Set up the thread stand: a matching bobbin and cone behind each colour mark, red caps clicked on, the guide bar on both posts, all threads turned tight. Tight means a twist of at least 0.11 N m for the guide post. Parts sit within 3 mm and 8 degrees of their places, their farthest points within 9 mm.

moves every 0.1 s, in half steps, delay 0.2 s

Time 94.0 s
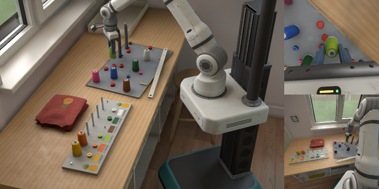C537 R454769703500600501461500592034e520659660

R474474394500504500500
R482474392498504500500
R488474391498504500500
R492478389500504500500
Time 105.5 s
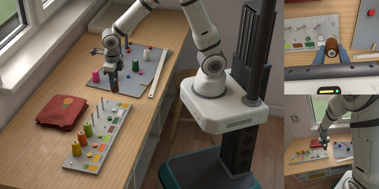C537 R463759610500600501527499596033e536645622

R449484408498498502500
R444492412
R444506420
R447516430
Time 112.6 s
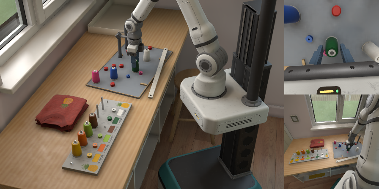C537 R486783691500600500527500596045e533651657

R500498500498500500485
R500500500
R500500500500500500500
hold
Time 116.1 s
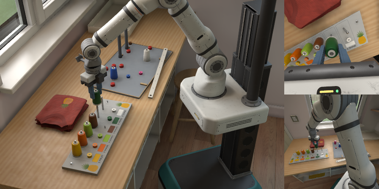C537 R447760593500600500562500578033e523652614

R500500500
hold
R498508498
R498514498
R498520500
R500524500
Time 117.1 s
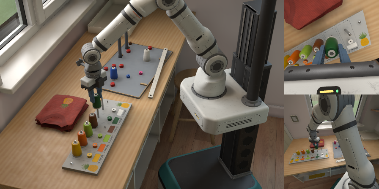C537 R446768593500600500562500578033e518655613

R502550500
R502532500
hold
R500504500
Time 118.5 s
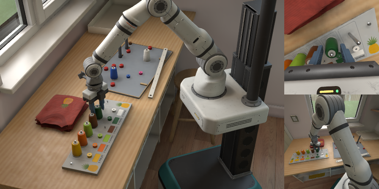C537 R446781593500600500563500578045e513660611

R502446504498496502500
R507424521500494502500
R513420539500492500500
R527442568500492498500
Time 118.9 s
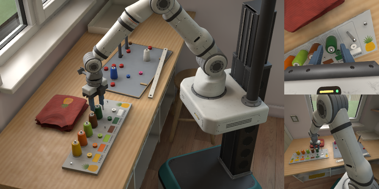C537 R447772595499600499561501579045e518655613

R539470591500492498500
R546492604500492500500
R546500604500490500500
R548506604502490500500
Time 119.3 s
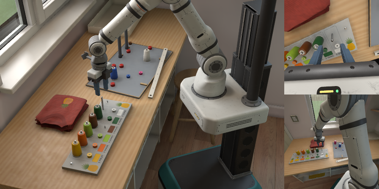C537 R454763612500600499556501583045e527649622

R547506602502490500500
R548508604502492500500
R546506604502492500500
R546506604502492498500
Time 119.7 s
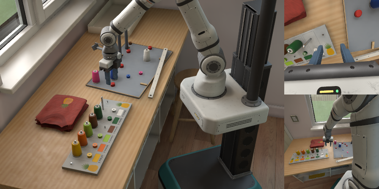C537 R464765633499600499550501586045e534645630

R544504604500490498500
R546506604500490500500
R546504604502492500500
R546504604502492498500
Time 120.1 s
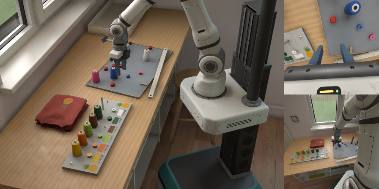C537 R473766654500600499545501590045e539644637

R544504604502492498500
R544504604502490500500
R546504604502490500500
R546504604500492500500
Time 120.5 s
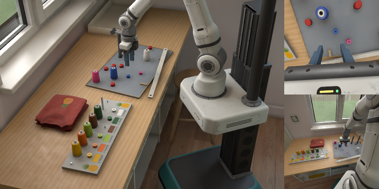C537 R483767675500600499539501592045e542644645

R544506606500492498500
R544508606502492498500
R547512602502490500500
R543514597502492500500
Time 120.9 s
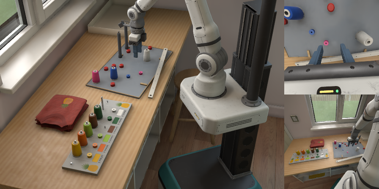C537 R492768697500600499533501594045e544645654

R538516587502492500500
R529518568
R521518548
R510510525500500498500
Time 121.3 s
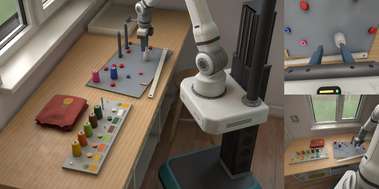C537 R500771715499600499528501596045e544649664

hold
hold
R500500500
R500502500
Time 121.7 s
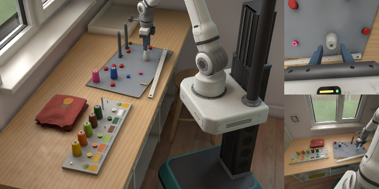C537 R502773718500600499528501596045e544650666

R500514500
R500528498502498500500
R500538500
R500536500
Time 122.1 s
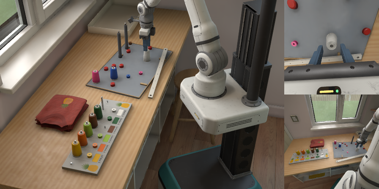C537 R502776718500600500528500596045e543651667

R500530500
R500522500
R500512500
hold
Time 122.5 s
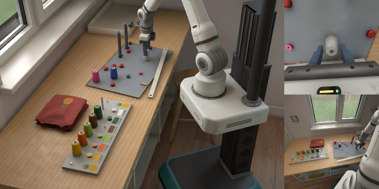C537 R502782718500600500527500596045e540653670

hold
R500500500500500500484
hold
hold
hold
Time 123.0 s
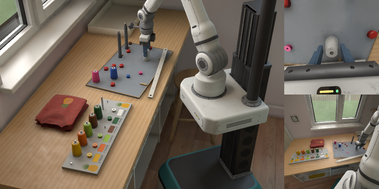C537 R502783718500600500527500596044e540653671

hold
hold
R500500500500500500494
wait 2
R497470492500502500500
R492442479500506500500
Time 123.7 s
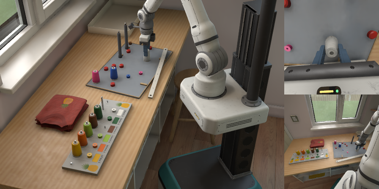C537 R502783718500600500527500596033e540653671

R478432450500508500500
R465444425500510500500
R455462408500510500500
R453474400500510502500
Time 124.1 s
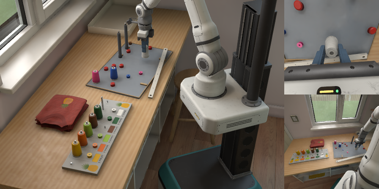C537 R497771709500600501532499595033e543648660

R454482396498510502500
R454484396498510500500
R452484396498510500500
R452484396500512500500
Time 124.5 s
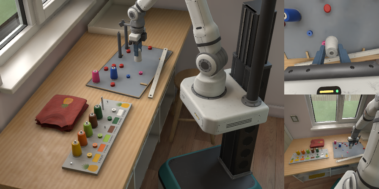C537 R488767688500600501539499592033e544644649

R452484396500512502500
R452484396498510502500
R452486396498510502500
R450488396498510500500
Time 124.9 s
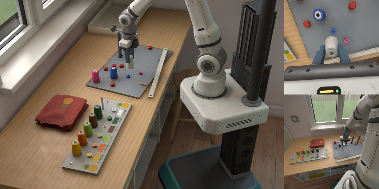C537 R478763667500600501546499589033e543643640

R452488396498510500500
R450486396498510500500
R452486396500512502500
R450486396500512502500
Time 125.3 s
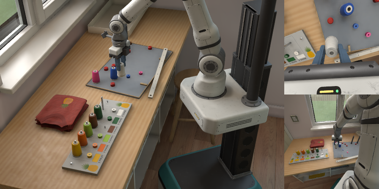C537 R468761645500600501553499585033e540643633

R452488396498510500500
R452490396498510500500
R453496402498510500500
R456500411498510500500
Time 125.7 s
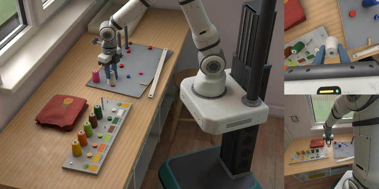C537 R458758624500600501559499581033e534645626

R465508429
R476512450
R488508475500500502500
hold
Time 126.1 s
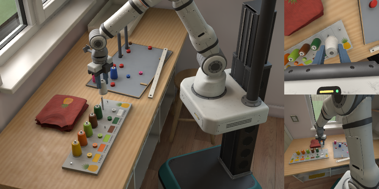C537 R451759609501600500563499578033e527649621

R500500500
hold
hold
R502506500
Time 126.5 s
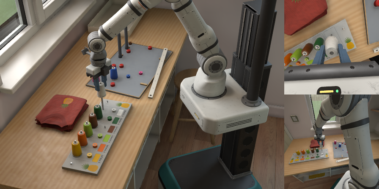C537 R451760608500600500563500578033e527649620

R502512500498500498500
R500518500
R498524500
R500542500
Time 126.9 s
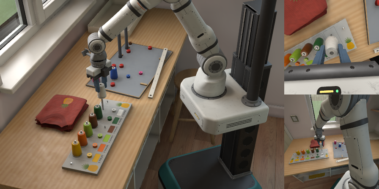C537 R451762608501600500563500578033e525650620

R500558500
R500568500
R502566500
R502550500
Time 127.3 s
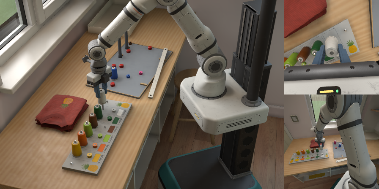C537 R450773608501600500563500578033e520654619

R500530500
R500514500
hold
hold
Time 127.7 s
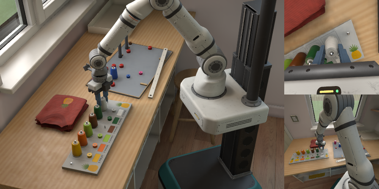C537 R451781608501600500563500578033e515656618

R500500500500500500512
hold
hold
hold
R498496502
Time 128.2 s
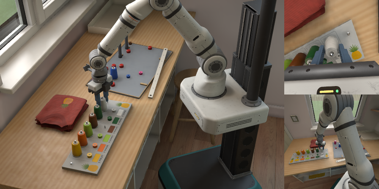C537 R451781608501600500563500578045e515657618

R485484515500502500500
R472472532500504500500
R461476563500508500500
R465488590500510502486
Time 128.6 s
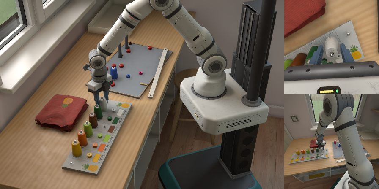C537 R449779609501600500563500577045e515656620

R486494609500510500500
R512488613500510500500
R534482611502512500500
R546480608502512500500
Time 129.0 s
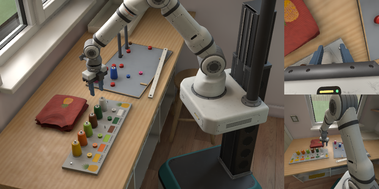C537 R444776628501600499568500573034e515656630

R552482606502510500500
R552482606500510500500
R552482606500510500500
R550484606500510500500
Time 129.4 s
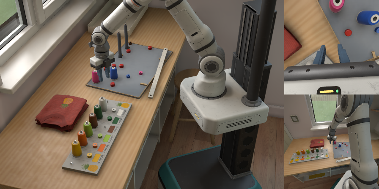C537 R453772650500600500574500567031e523652639

R548486608502510500500
R544488610502510498500
R540490611502512498500
R538492611502512500500
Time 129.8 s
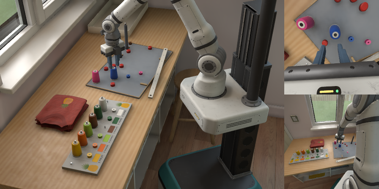C537 R463769673500600499579501562031e529650647

R538494611502510500500
R538492613500510500500
R538492613500512498500
R540490611502512500500
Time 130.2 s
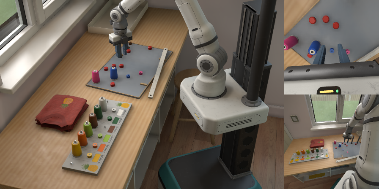C537 R471767696500600500583500555031e532651657

R542488609502510500500
R542486609502510500500
R542486611500510498500
R540488611500510498500
